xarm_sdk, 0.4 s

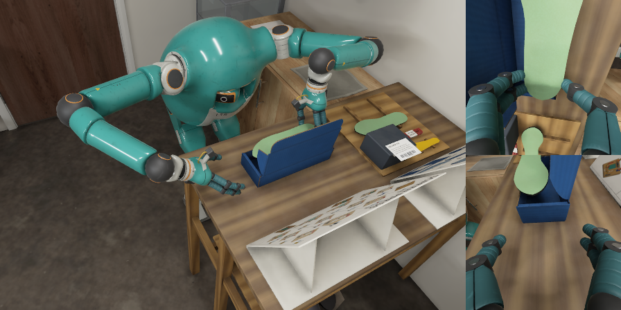R 466 -226 916, 6 84 -53, 100 -7 0, 116, tips 0 -67 146, 12 66 147, -12 66 147. L 461 81 955, 12 -1 -99, -99 7 -12, 50, tips 0 35 145, 12 -34 147, -12 -30 146. Base. Camera 992 -602 1716, -54 40 -74, 53 84 7
right.set_servo_cartesian([466.2, -226.3, 916.0, -179.5, -57.9, 85.6])
right.set_gripper_position(781)
right.move_thumb(0.0, -67.0, 145.6)
right.move_index(11.5, 66.2, 146.6)
right.move_middle(-11.5, 65.7, 146.9)
left.set_servo_cartesian([460.9, 81.1, 954.8, -173.0, -0.3, -94.2])
left.set_gripper_position(339)
left.move_thumb(0.0, 35.0, 145.1)
left.move_index(11.5, -34.4, 146.6)
left.move_middle(-11.5, -30.3, 146.4)
base.move(0.0, 0.0, 0.0)

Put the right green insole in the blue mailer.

right.set_servo_cartesian([466.2, -226.4, 915.9, -179.5, -57.9, 85.5])
right.set_gripper_position(779)
right.move_index(11.5, 66.4, 146.8)
right.move_middle(-11.5, 66.1, 146.9)
left.set_servo_cartesian([485.7, 79.2, 938.2, -169.7, 4.2, -93.3])
left.set_gripper_position(238)
left.move_thumb(0.0, 24.6, 143.2)
left.move_index(11.5, -25.6, 145.4)
left.move_middle(-11.5, -22.9, 144.7)
base.move(-0.2, -0.2, 0.0)
